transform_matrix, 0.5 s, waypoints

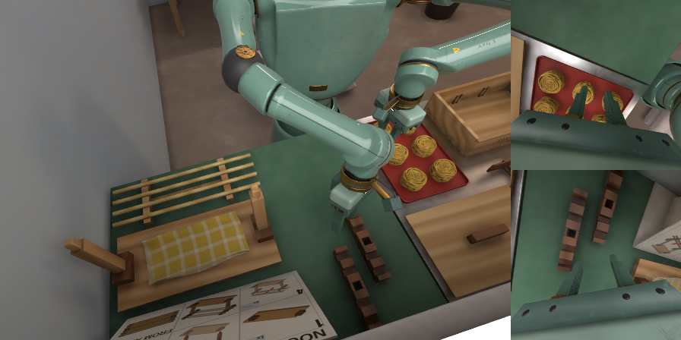R 643 5 108, 29 -7 -95, 69 -68 26, 50. L 407 149 117, 2 -1 -100, -90 -43 -1, 30. Base. Camera 891 -143 731, -53 -8 -84, -2 100 -9
right matrix: 0.668 0.685 0.292 0.643 0.729 -0.680 -0.071 0.005 0.150 0.260 -0.954 0.108; gripper: 0.050
left matrix: 0.430 -0.903 0.019 0.407 -0.903 -0.430 -0.010 0.149 0.017 -0.013 -1.000 0.117; gripper: 0.030
base: 0.000 0.000 0.000

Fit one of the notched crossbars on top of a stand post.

right matrix: 0.791 0.339 0.509 0.663 0.304 -0.940 0.153 0.060 0.531 0.034 -0.847 0.094
